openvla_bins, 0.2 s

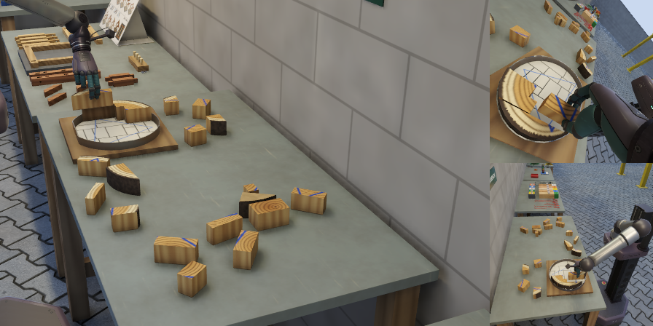R -492 -226 2222, 0 91 41, 35 39 -85, 25, tips 16 26 124, 24 66 125, 6 67 125, -10 43 56, -22 41 51. Base. Camera 892, 1 -90 -44

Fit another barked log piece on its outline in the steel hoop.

128 136 133 128 127 128 27 128 128 128 128 128 128 128 128 128 128 128 128 128 128 128 128 128 128
